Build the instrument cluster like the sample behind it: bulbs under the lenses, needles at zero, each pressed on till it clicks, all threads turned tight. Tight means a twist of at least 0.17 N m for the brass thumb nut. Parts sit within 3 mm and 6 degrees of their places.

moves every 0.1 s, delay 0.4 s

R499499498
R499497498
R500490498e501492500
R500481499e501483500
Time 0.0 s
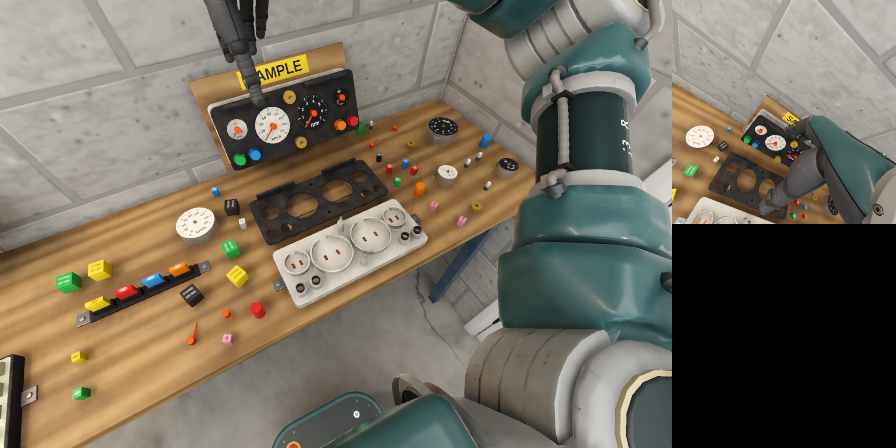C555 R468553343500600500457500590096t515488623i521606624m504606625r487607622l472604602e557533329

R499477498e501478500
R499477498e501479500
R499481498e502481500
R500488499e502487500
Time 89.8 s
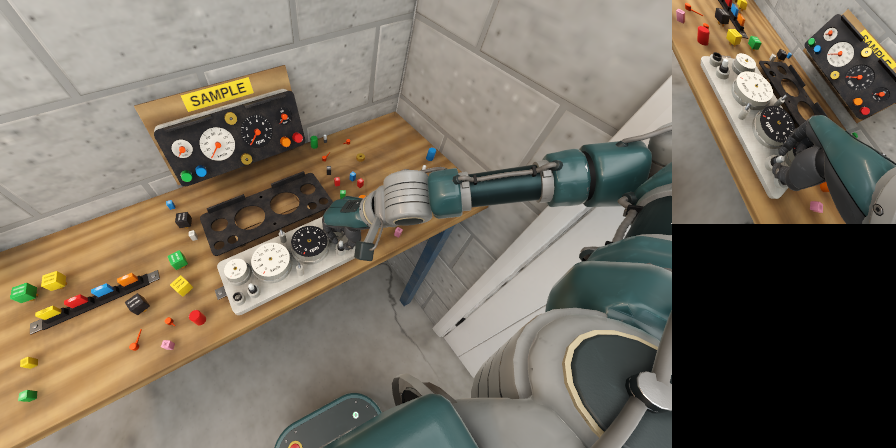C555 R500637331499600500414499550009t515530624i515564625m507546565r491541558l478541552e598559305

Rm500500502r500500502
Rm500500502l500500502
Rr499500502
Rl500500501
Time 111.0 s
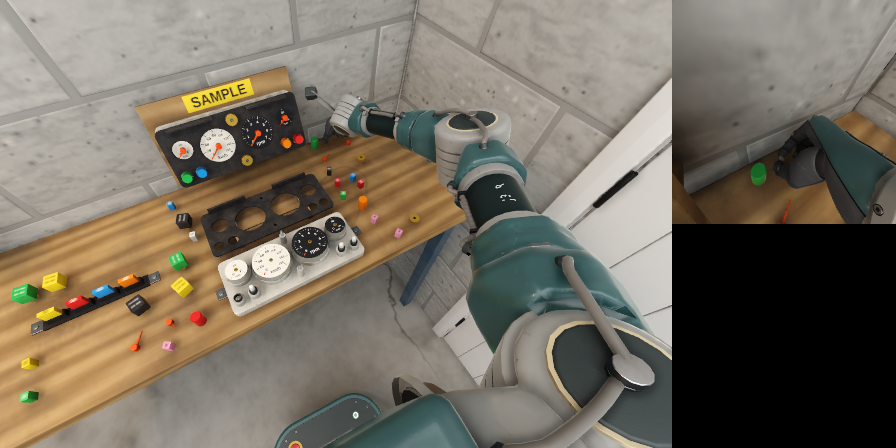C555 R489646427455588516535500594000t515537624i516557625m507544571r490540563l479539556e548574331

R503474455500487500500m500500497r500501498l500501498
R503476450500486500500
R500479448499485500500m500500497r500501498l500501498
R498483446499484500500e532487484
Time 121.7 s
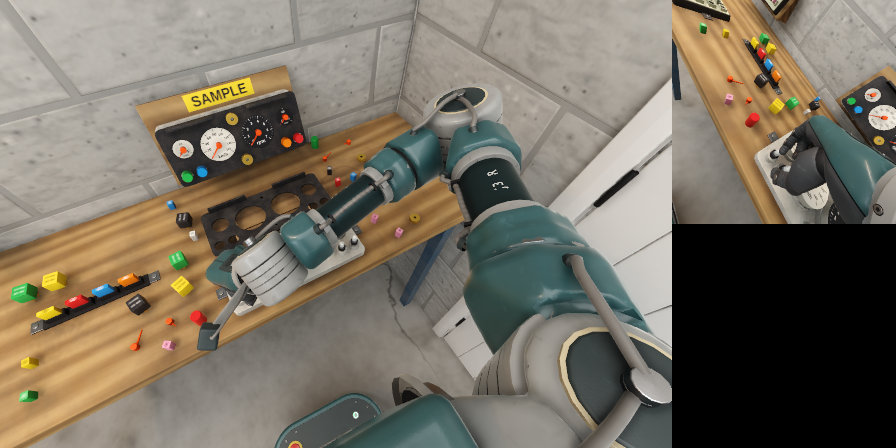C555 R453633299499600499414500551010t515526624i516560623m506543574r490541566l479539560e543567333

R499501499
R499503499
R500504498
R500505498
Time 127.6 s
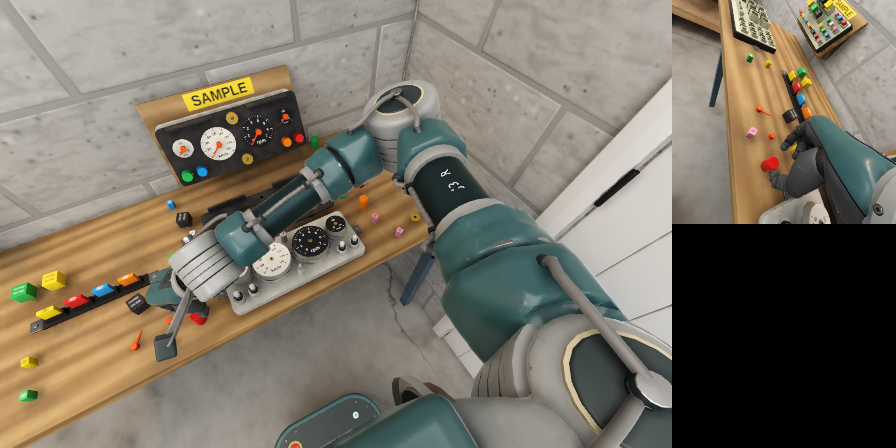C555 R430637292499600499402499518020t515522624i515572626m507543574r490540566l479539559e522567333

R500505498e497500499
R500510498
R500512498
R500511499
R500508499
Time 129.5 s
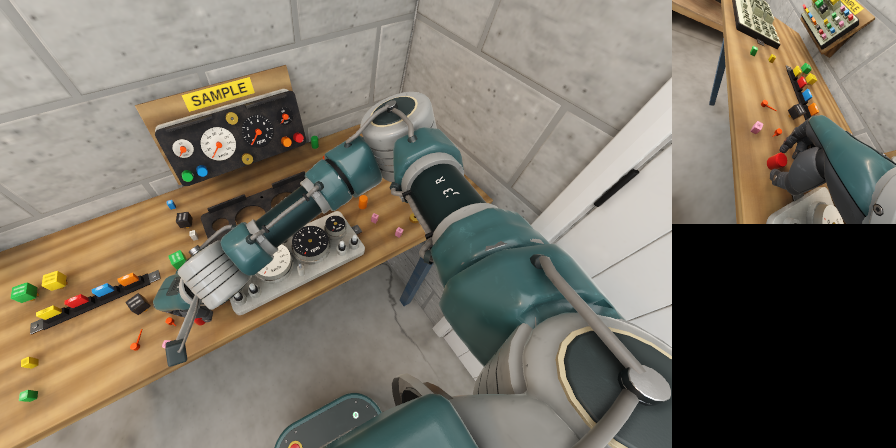C555 R430643292499600500401499517014t515526625i516566626m507543574r490540566l479539559e522570332

Rt501511497i502490496m500500497r500500497l501500497
Rt501513496i502489496
R500498499m500500497r500500497l501501497
R501493500m500500497r500500497
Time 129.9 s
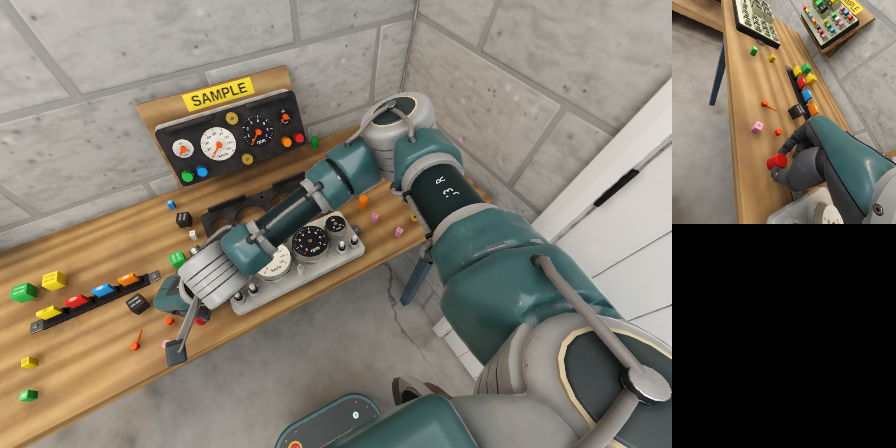C555 R430643292499600500402499517009t515528625i515561626m507543574r490540566l479539559e522570332

R507484503m500500497r500500497l500500498
R515475507m500500497r500500497l500500498
R525469512500501500500
R533467517m500500497r500501497l500501498e543468505
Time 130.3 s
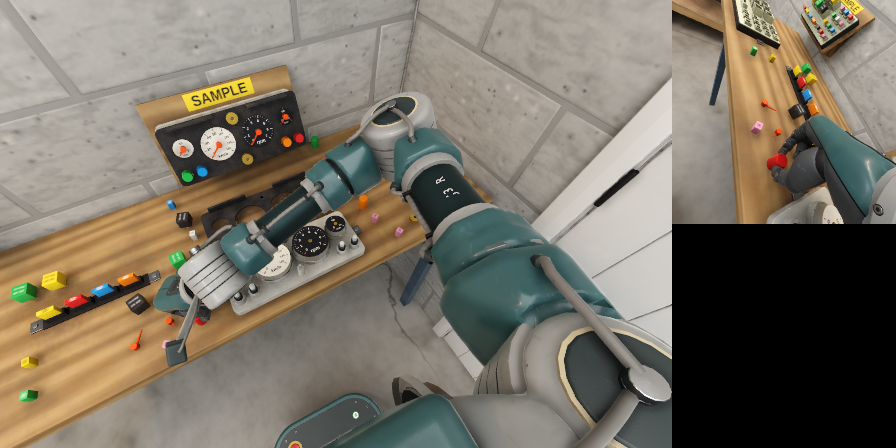C555 R430642292499600500402499517007t515530624i516561625m507544571r490540562l479539556e522569332

R540471520e551468501
R544479522m500500497l500501498
R546487523r499501499l500501499
R547493524
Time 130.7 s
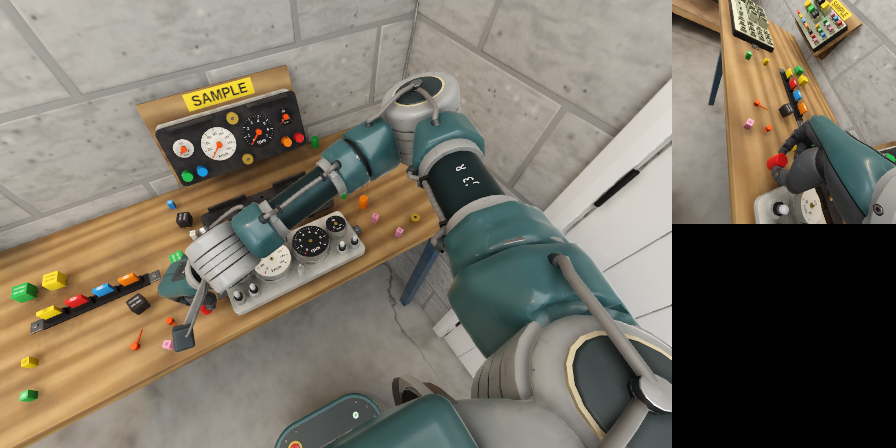C555 R438631297499600500402499518007t515530624i516561625m507544567r490540559l479540553e535559334

R548497524t502511497m500501499r500501499l500501499e558489479
R548500525e557489475
R548500525e553491471
R548501525
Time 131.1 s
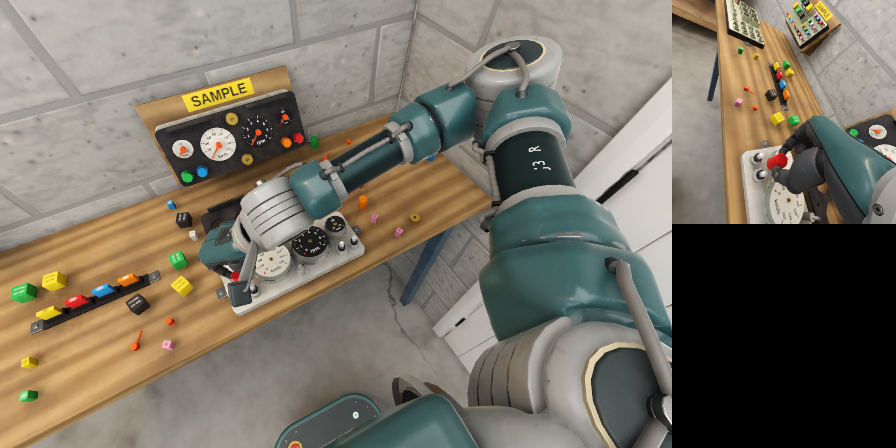C555 R458623307498600500402498518007t515530624i516561625m507544564r490542557l478541551e561551330

R548503524499500500500
R548505524e543511463
R545507523e536514465
R540508520e527511471
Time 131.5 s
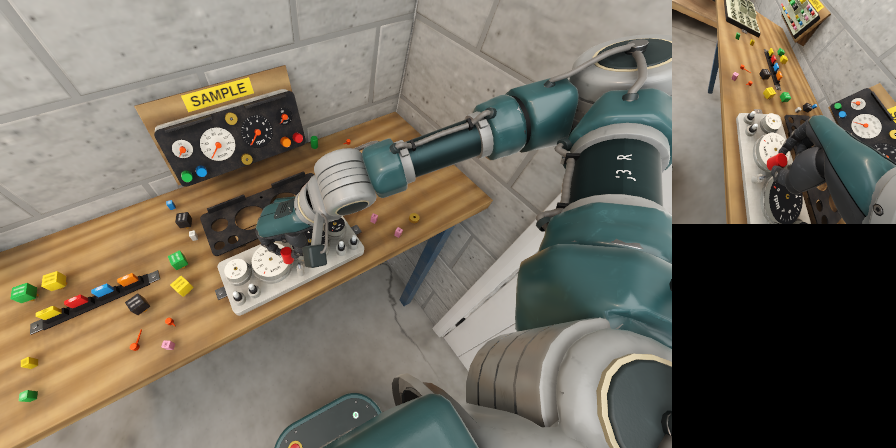C555 R479623320498600500402498518008t515530624i516561625m507545563r490542556l478542551e584548318

R530508515
R517507509
R507504503
hold
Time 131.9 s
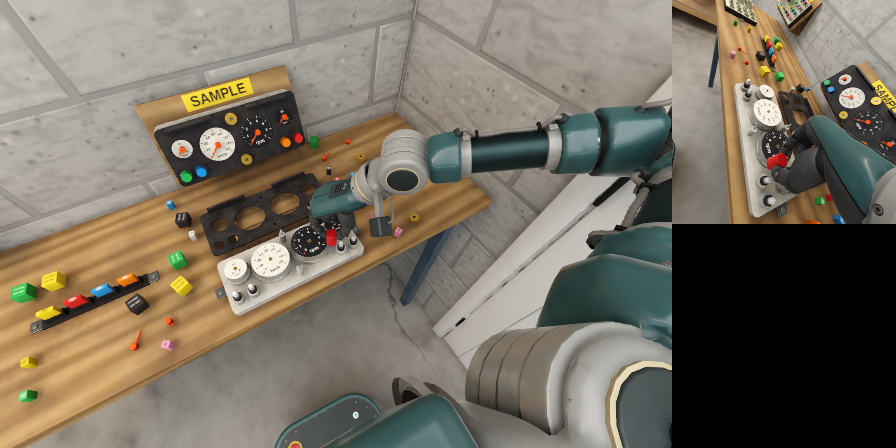C555 R499625331498600500402498519008t515530624i516561625m507545563r490542556l478542551e600552303

R500500499
hold
hold
R499501499
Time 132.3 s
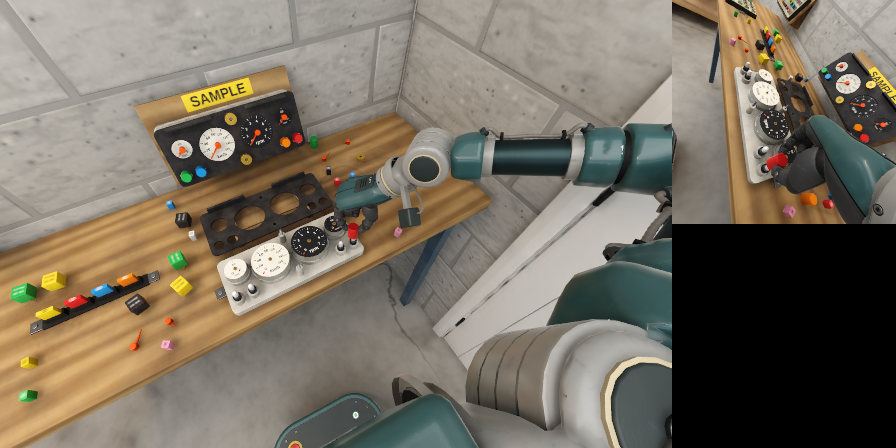C555 R506628335498600500402498519008t515530624i516561625m507545563r490542556l478542551e602554300

R499503499
R499506499
R499508499
R499509499500500501500
R499510498
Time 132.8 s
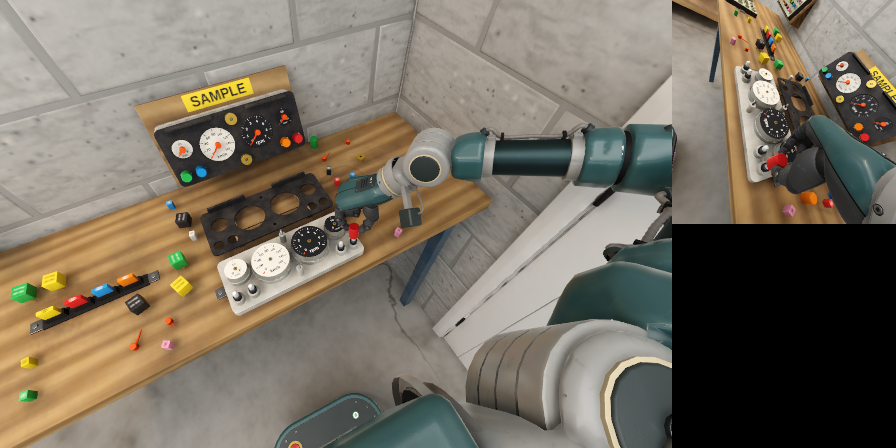C555 R506628335499600500402499518008t515530624i516561625m507545563r490542556l478542551e602554301

R499510498
R500508499
R500506499
R500505498
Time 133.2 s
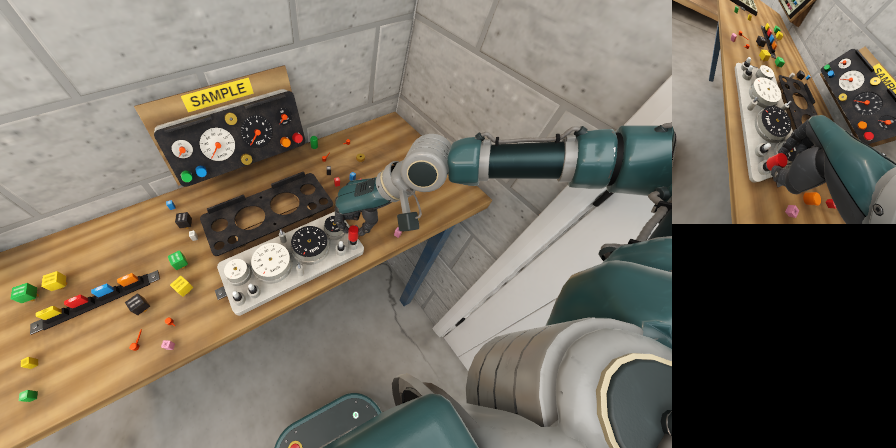C555 R506632335498600500402498518008t515530624i516561625m507545563r490542556l478542551e601554302

hold
hold
hold
R501501498
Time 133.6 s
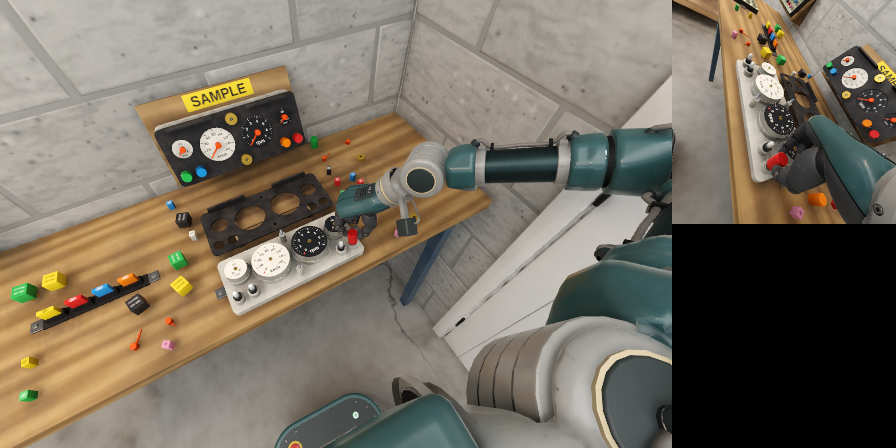C555 R506635335497600500402497518007t516531624i516562625m507545563r490542556l478542551e600555303

R501499498
R501497499
R500493499
R500489498501500499500
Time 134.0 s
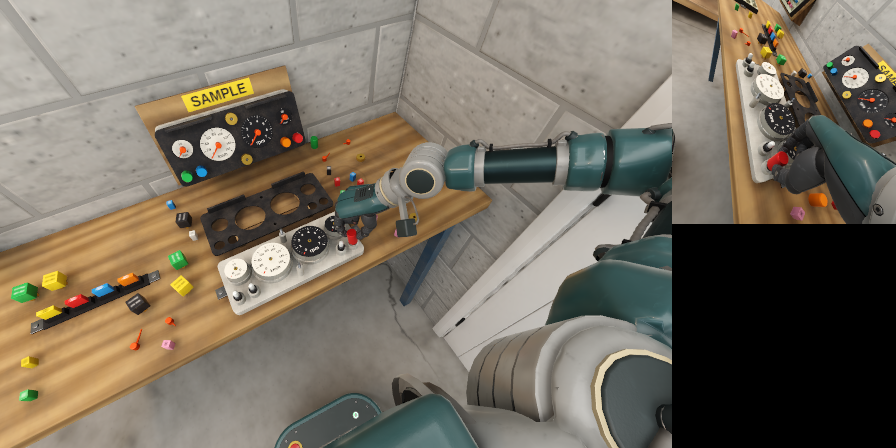C555 R506635335497600500402498519007t516531623i516562625m507545563r490542556l478542551e600555303

R500489498
R500490499
R500491499
R499493499
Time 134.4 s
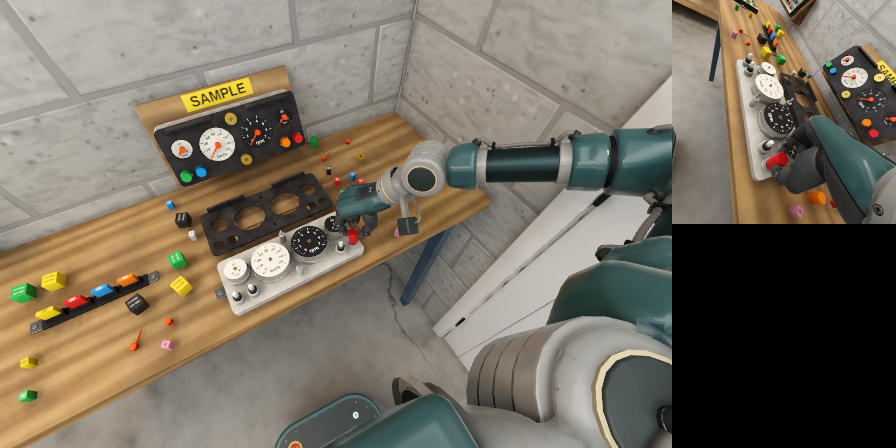C555 R506633335498600500402498518008t516531624i516562625m507545563r490542556l478542551e601554301

R499495498
hold
Ri502487496r499501500
R500499499
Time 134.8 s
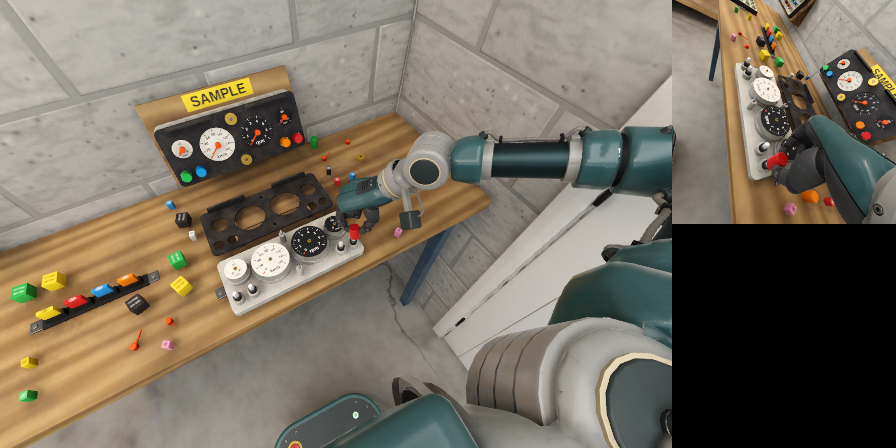C555 R507629335499600501402499518008t516531624i516562625m507545563r490542556l478542551e602554300

hold
R499500499
R499501498501500503500
R499503498501500505500
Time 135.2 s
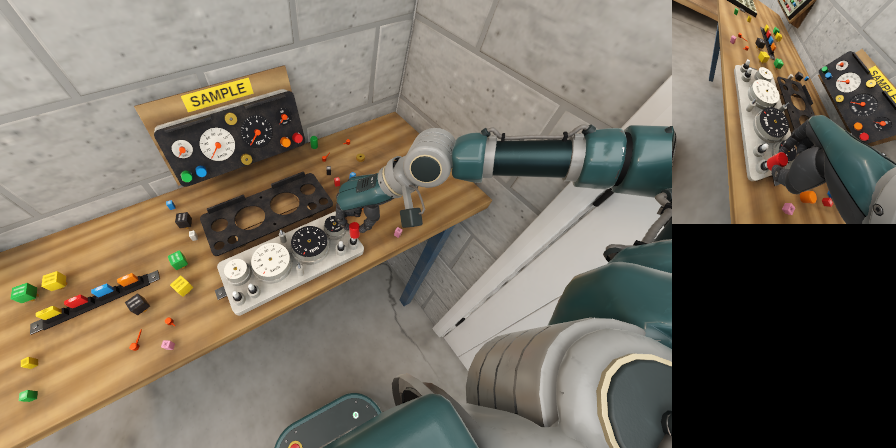C555 R507628335499600500402499518008t516530624i516562625m507545563r490543556l478542551e602554300

R499506497501500505500
R499509498501501504500
R499510498
R499510498500500501500
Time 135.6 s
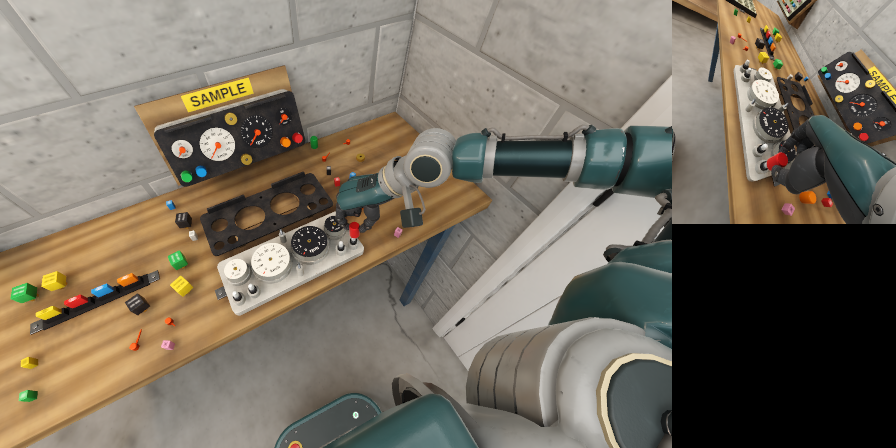C555 R507629335495600501402495518008t516530624i516562625m507545563r489543556l478542551e603555299

R499509498
R499509498
R499506499
R500505499
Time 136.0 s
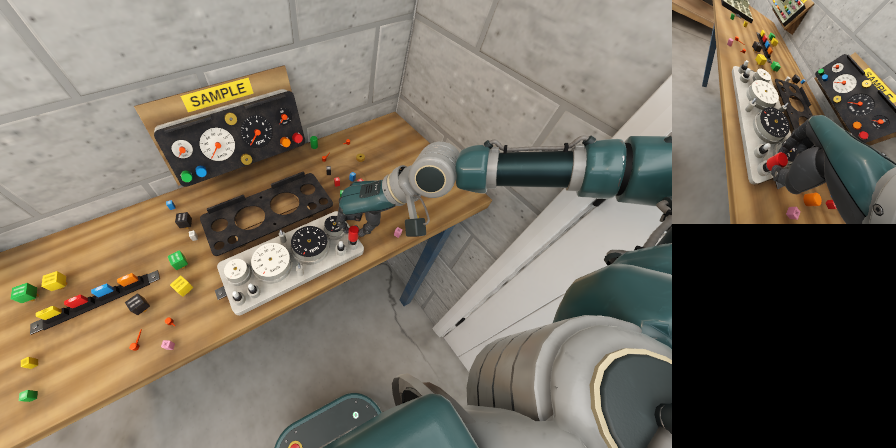C555 R506633335491600502402491519008t516530624i516562625m507545563r489543556l478542551e603555299

Rt500509498
hold
hold
R501503498
